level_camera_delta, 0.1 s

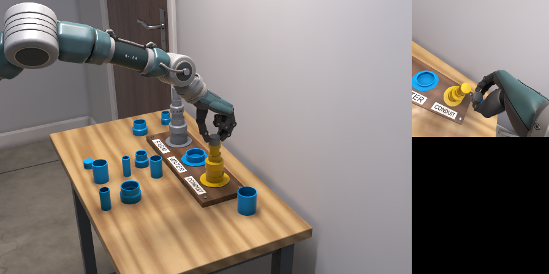R 15 624 1184, -1 100 -1, 91 1 42, 21, tips 15 27 124, 24 64 125, 6 63 125, -10 42 56, -22 42 51. Base. Camera 796, -1 47 88, 100 1 0

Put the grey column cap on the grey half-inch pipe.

R479480547500496500485t501515496i499494498m501492497r500500500l501500501 B500500500
